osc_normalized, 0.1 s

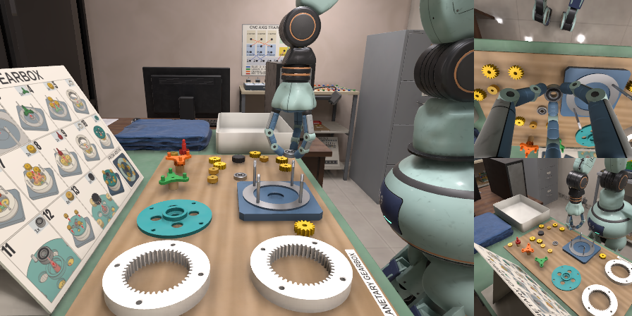R 291 47 90, 0 0 -100, 25 97 0, 27, tips 0 -20 146, 19 11 146, -19 12 146. Base. Camera 286 726 288, 18 -93 -31, -98 -19 1

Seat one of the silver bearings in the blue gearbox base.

[0.026, 0.131, 0.046, 0.003, 0.002, -0.018, 0.83, 0.000, 0.000, 0.000, 0.000, 0.000, 0.000, 0.000, 0.000, 0.000, 0.000, 0.000, 0.000]
